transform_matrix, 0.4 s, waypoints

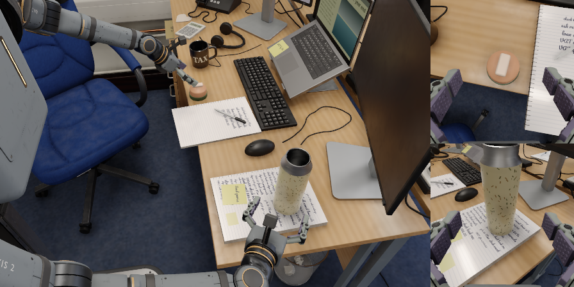R 578 1 167, 54 81 -21, 83 -55 0, 106. L 415 644 103, 62 18 -76, 28 -96 0, 106. Camera 372 -408 872, 8 67 -74, 99 -14 -1
right matrix: 0.120 0.833 0.540 0.578 0.173 -0.553 0.815 0.001 0.977 -0.005 -0.211 0.167; gripper: 0.106
left matrix: 0.729 0.281 0.624 0.415 0.216 -0.960 0.181 0.644 0.650 0.003 -0.760 0.103; gripper: 0.106

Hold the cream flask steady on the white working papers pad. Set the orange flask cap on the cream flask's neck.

right matrix: 0.122 0.832 0.541 0.613 0.172 -0.555 0.814 0.056 0.978 -0.006 -0.210 0.169
left matrix: 0.686 0.414 0.598 0.435 0.310 -0.910 0.275 0.648 0.658 -0.003 -0.753 0.058
